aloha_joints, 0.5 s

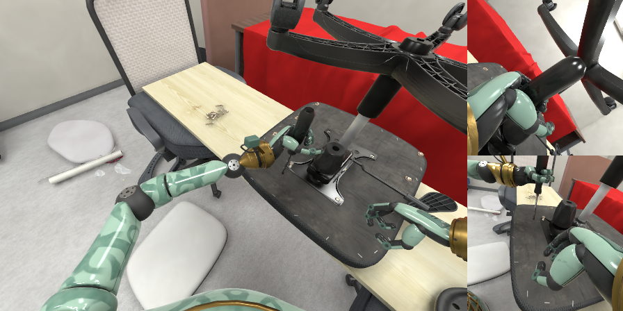R joints 143 120 71 127 111 86 -162, 268 -272 132, -10 51 -86, 98 18 -1, 5, tips 15 27 90, 15 52 92, 5 36 62. L joints 73 10 101 84 -49 4 41, 435 -178 229, -25 -95 21, -96 26 5, 0, tips -2 -14 102, 16 -26 74, 4 -28 73. Torso joints 418. Camera 131 0 533, 63 3 -78, 4 -100 0
[1.273, 0.183, 1.767, 1.460, -0.859, 0.066, 0.711, 0.00, -0.002, -0.014, 0.102, 0.016, -0.026, 0.074, 0.004, -0.028, 0.073, 2.490, 2.099, 1.231, 2.221, 1.933, 1.501, -2.828, 0.06, 0.015, 0.027, 0.090, 0.015, 0.052, 0.092, 0.005, 0.036, 0.062, 0.418]

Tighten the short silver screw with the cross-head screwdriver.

[1.702, 0.202, 1.382, 1.515, -0.543, 0.193, 0.817, 0.00, -0.001, -0.014, 0.102, 0.016, -0.026, 0.074, 0.004, -0.028, 0.072, 2.490, 2.098, 1.231, 2.221, 1.933, 1.501, -2.828, 0.06, 0.015, 0.027, 0.090, 0.015, 0.052, 0.091, 0.005, 0.036, 0.061, 0.418]
